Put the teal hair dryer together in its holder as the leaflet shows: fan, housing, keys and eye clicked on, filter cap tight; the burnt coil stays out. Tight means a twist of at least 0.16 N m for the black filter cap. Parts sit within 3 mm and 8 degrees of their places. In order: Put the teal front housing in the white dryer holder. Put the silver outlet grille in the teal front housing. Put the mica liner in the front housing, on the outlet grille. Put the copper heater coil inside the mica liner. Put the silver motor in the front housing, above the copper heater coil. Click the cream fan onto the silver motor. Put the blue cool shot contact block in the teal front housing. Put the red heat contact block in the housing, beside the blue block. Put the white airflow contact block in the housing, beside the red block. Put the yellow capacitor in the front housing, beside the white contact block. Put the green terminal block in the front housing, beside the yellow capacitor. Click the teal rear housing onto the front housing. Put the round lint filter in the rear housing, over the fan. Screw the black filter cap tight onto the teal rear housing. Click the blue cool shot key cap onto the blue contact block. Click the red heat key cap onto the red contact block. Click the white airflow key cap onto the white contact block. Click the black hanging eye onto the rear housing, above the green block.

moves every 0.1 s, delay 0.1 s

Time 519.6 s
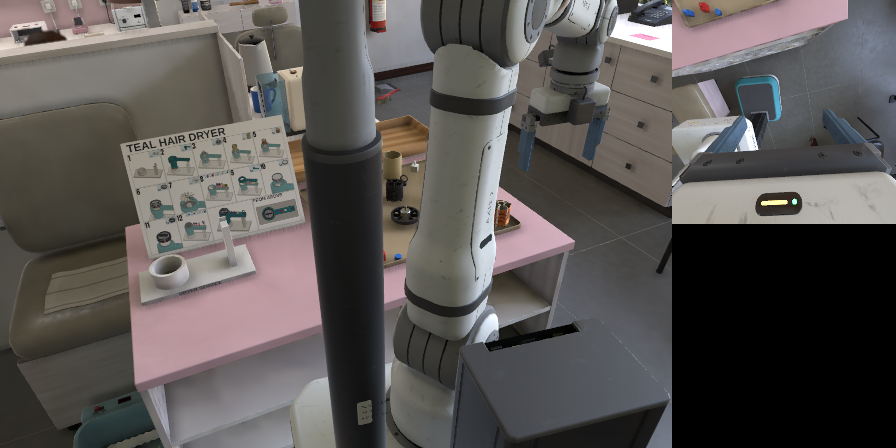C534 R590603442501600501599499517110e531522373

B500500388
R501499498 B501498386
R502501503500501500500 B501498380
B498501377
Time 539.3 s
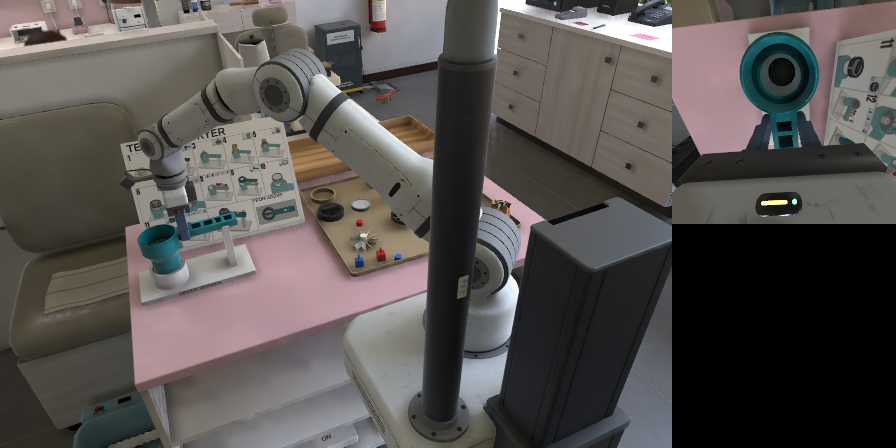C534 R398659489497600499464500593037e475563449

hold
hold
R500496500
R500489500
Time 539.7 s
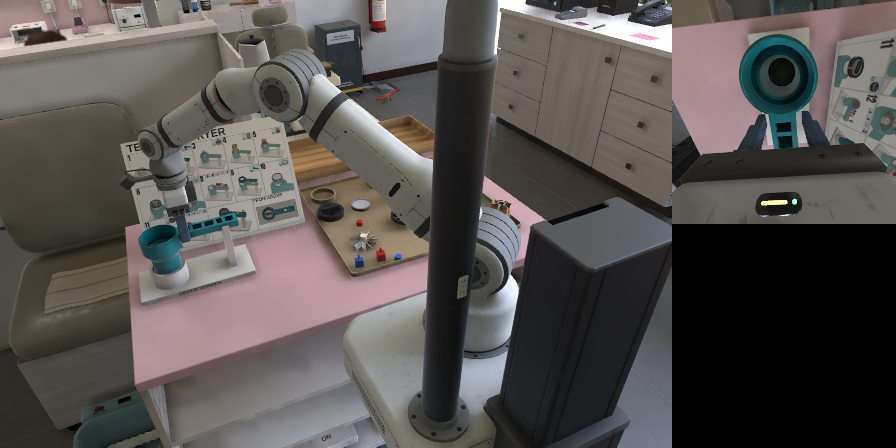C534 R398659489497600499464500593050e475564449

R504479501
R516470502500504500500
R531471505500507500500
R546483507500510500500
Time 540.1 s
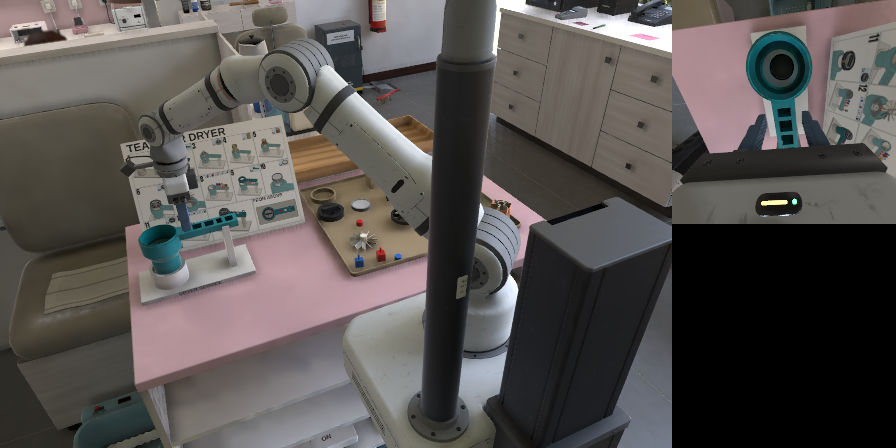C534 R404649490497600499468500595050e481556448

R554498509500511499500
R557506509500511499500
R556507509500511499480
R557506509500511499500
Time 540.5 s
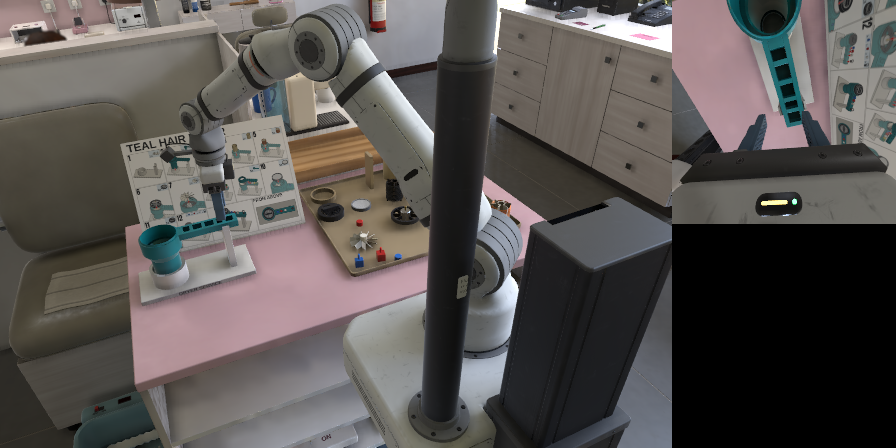C534 R424649494497600499482500598050e491547448

R556506509500511499500
R556507509500511499500
R556507509500511499500
R557507509500511499500
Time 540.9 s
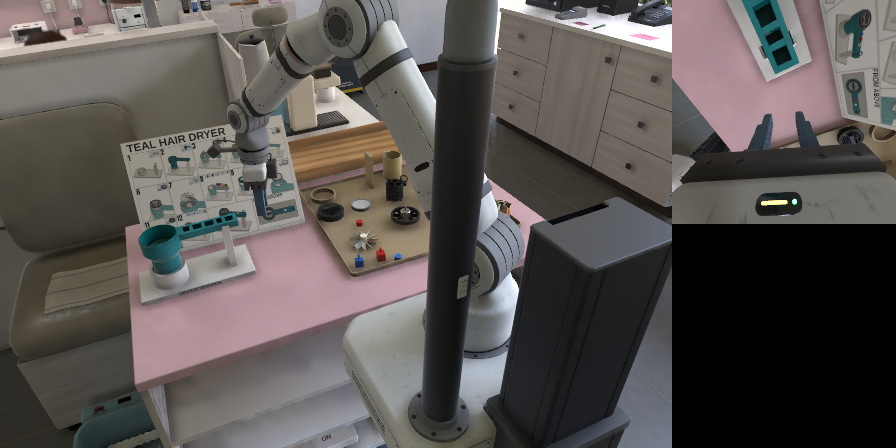C534 R447652499498600500497500600030e503540449

R556507509500511499500
R556507509500511499500
R556507509500511499500
R556507509501511499500
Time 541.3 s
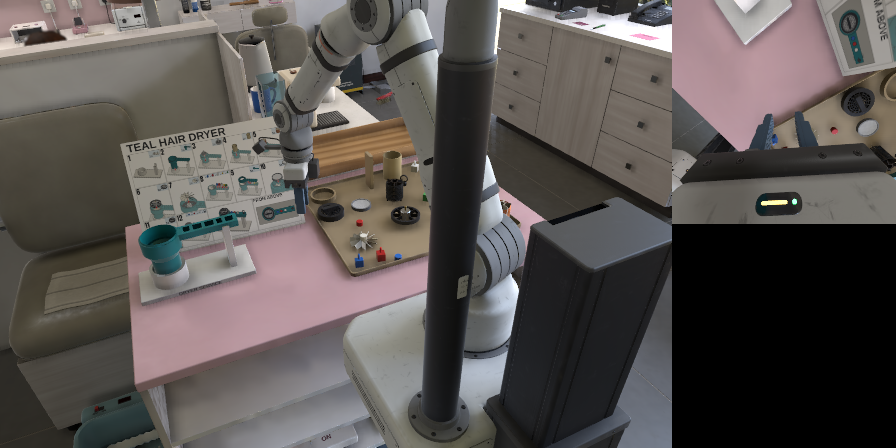C534 R473656504498600500515500599030e516535450

R556507509500511499500
R556507509500511499500
R557507509500511499500
R557507509500511499500
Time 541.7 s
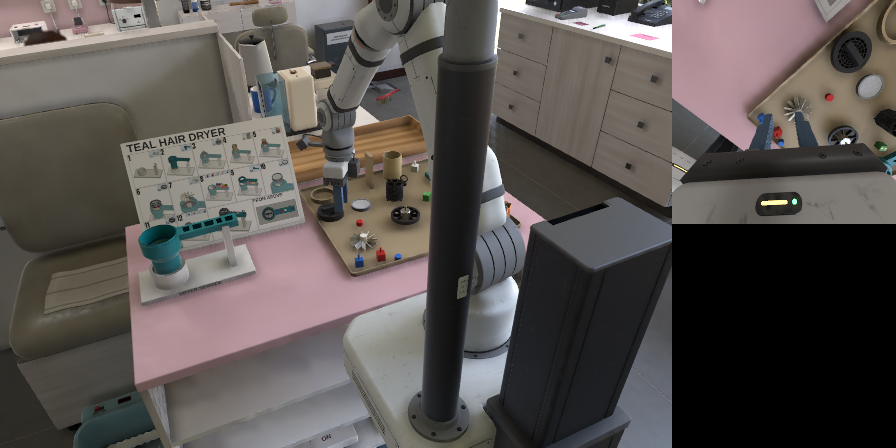C534 R496659509499600500531500595030e526533451

R556506509500511499500
R556507510500511499500
R556507510500512499500
R556507509500511499500
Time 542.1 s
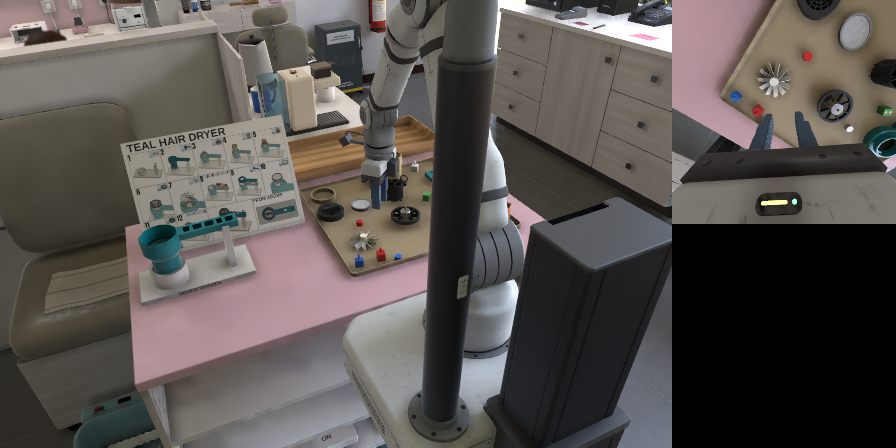C534 R516661513499600500544500590030e533533454

R556507509500511499500
R556507510500511499500
R556507511500511499500
R556507510500511499500
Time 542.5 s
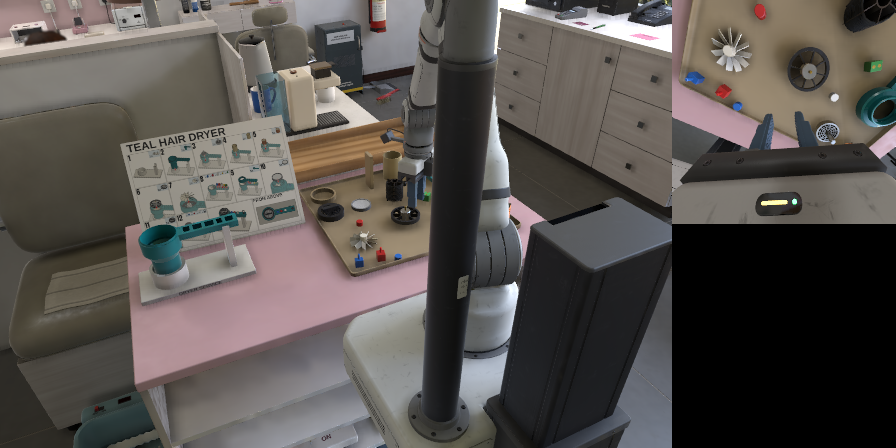C534 R542665518499600500559500580030e545535459

R555507510500511499500
R554507509500511499500
R548507509500509499500
R537507507
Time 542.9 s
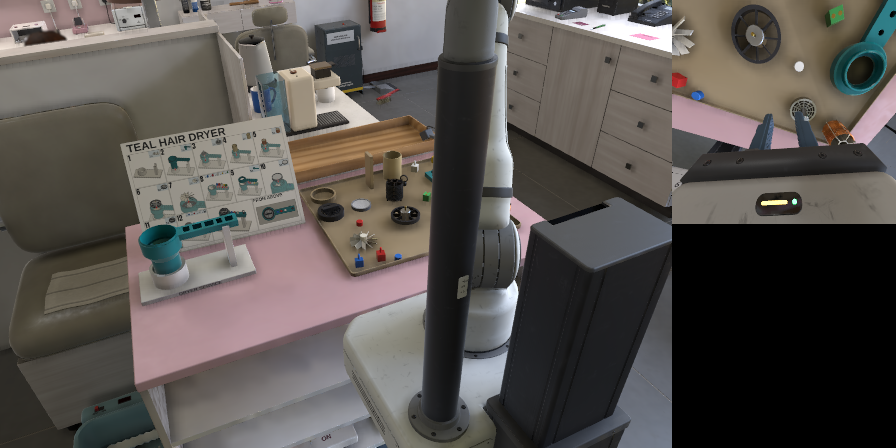C534 R564667523500600500571500571030e555538464

R524506505501502500500
R512506503
R505505501
R501503500
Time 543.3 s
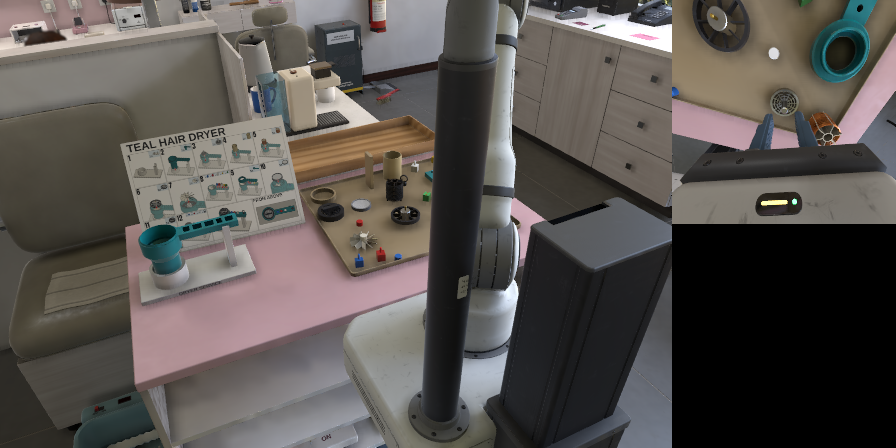C534 R571670524500600500572500569030e558540466

hold
hold
R500500500
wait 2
R500506500
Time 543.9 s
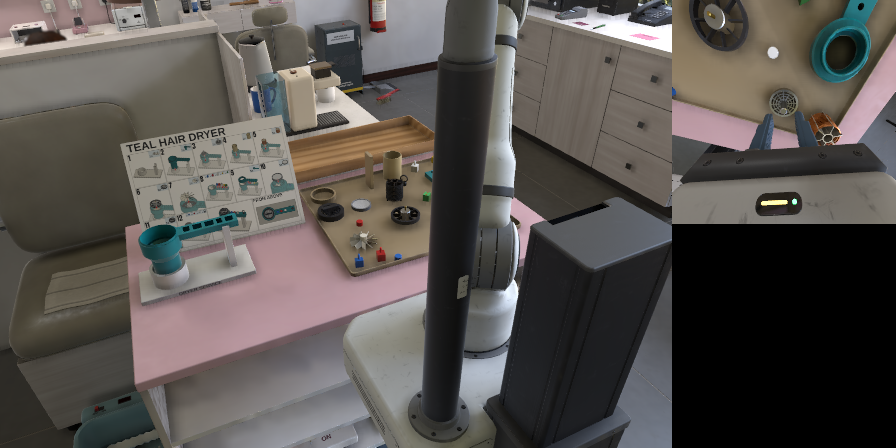C534 R571670524500600500572500569030e558540467

R500512500
R500518500
R500519501
R500515500
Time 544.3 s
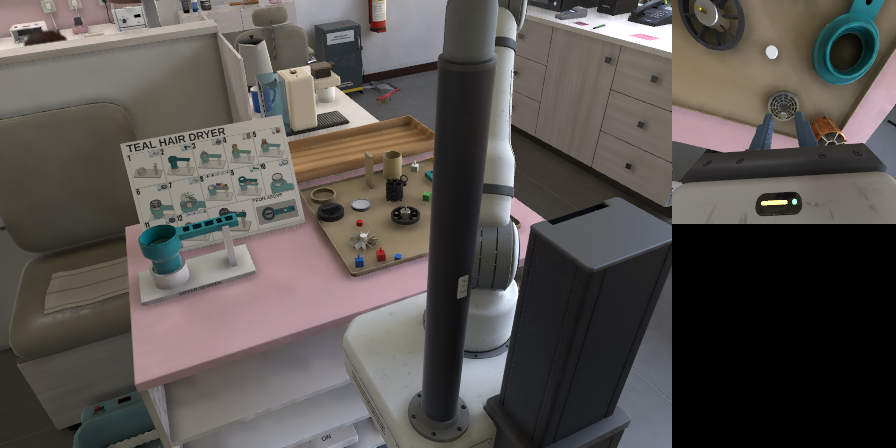C534 R571676524500600500572500569030e559542469

R500509500
hold
R500501500
hold
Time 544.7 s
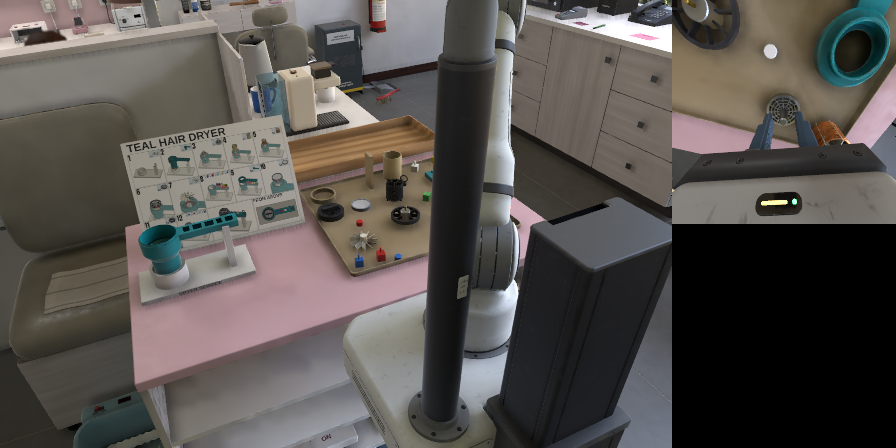C534 R571679524500600500572500569030e560544472

R500500500500500500470
hold
hold
hold
hold
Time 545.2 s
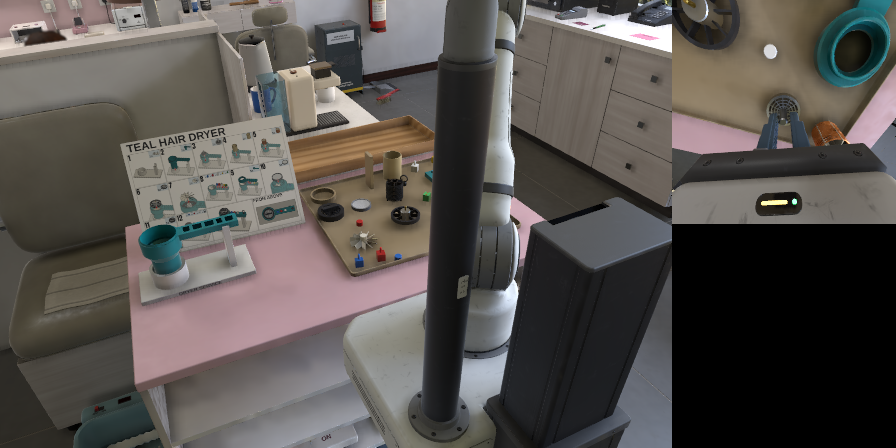C534 R571679525500600500572500569011e560544472

hold
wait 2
R498491500
R494482499
R479475496
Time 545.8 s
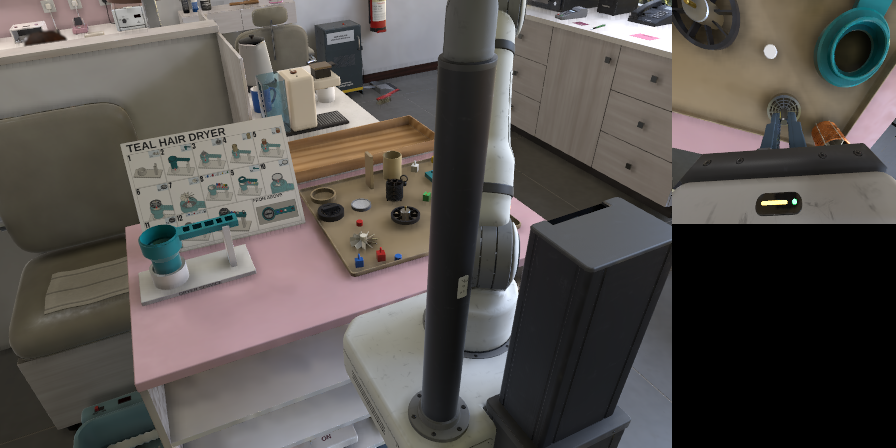C534 R570677525500600500572500569010e559542470

R463475493
R451479491
R446484490499500500500
R445487490
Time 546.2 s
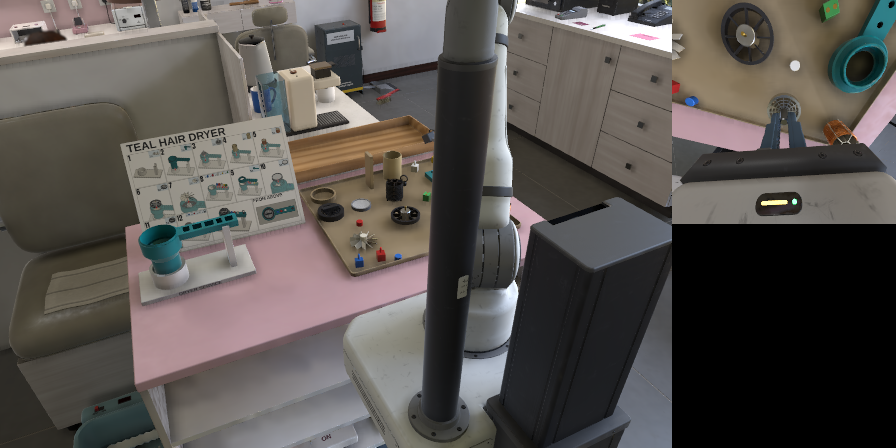C534 R557669522500600501572499569010e552537464

R444487490
R444487489
R444487490500500500500
R445487490
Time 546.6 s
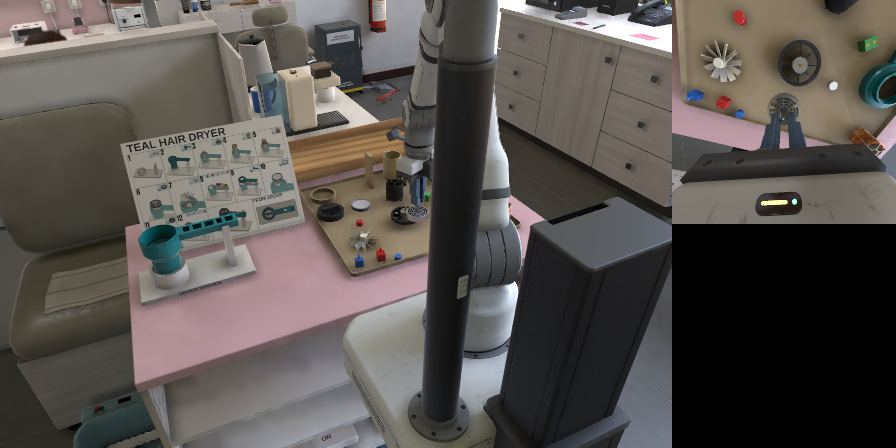C534 R535663516501600500572500569010e541534457

R445487490
R445487490
R444487491
R444487491
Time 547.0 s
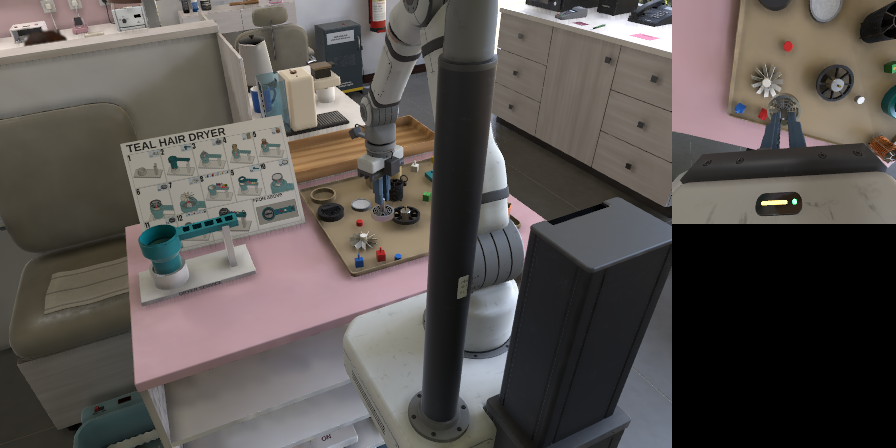C534 R509657511501600500572499569010e531532450

R444487491
R444487491
R444487490
R444488490
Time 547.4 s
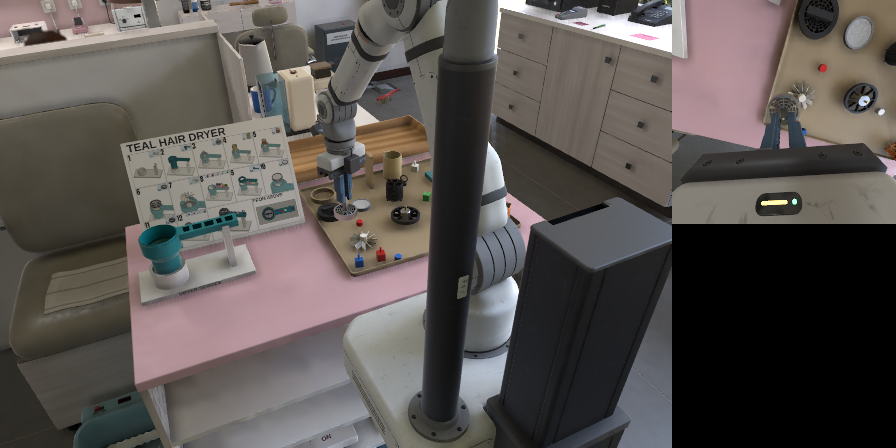C534 R486652506501600500572499569010e522532447

R444487490
R445487491
R445487491
R444488491
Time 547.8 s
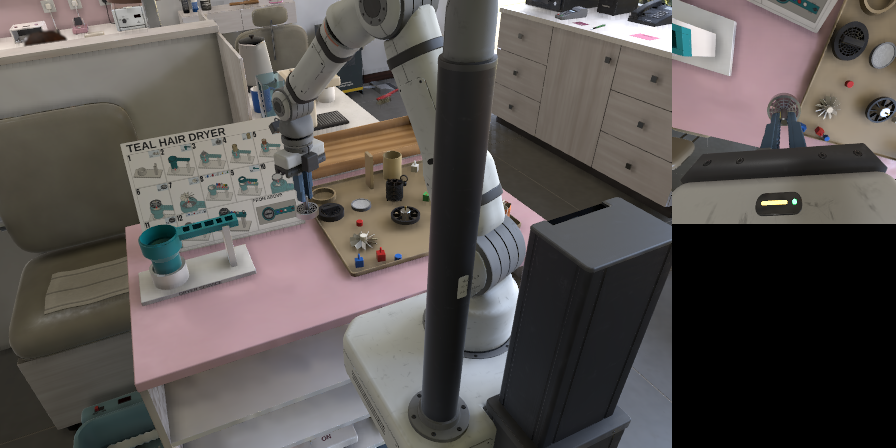C534 R467647501501600500572500569010e516533446

R444488490500500500500
R444487490
R445487490
R445487490
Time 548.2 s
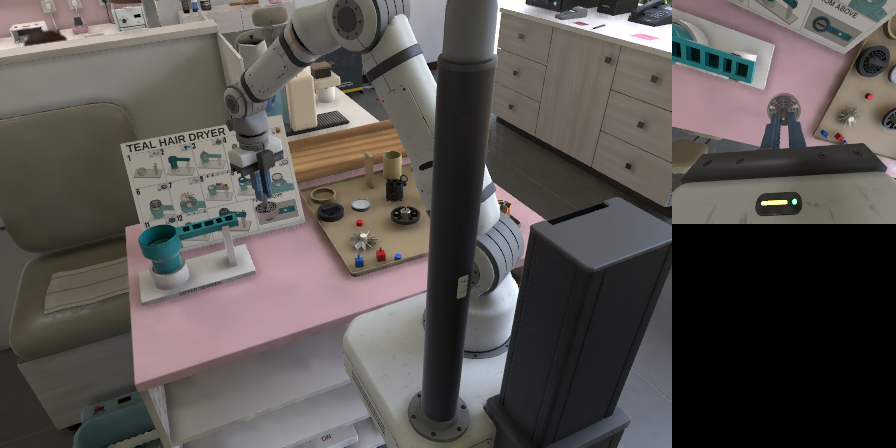C534 R441641496501600500572499569010e503539445

R445488490
R445488490
R445488491
R444488491
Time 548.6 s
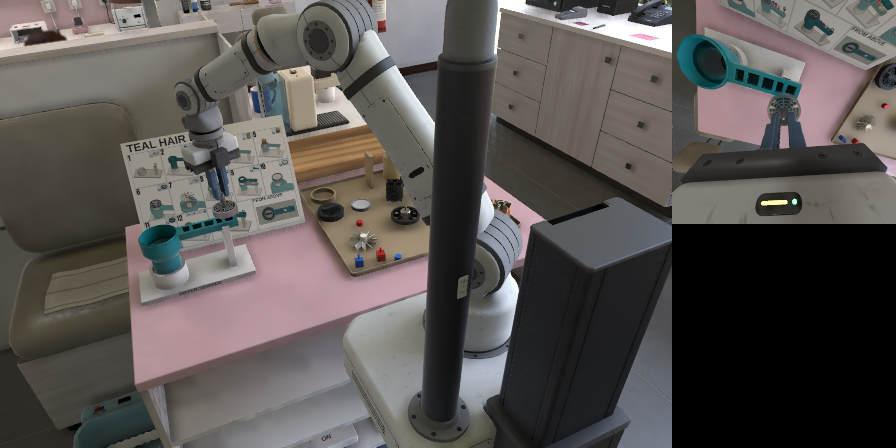C534 R418636491501600500572500569010e490547445

R444490490
R444495490
R447502490
R458513493
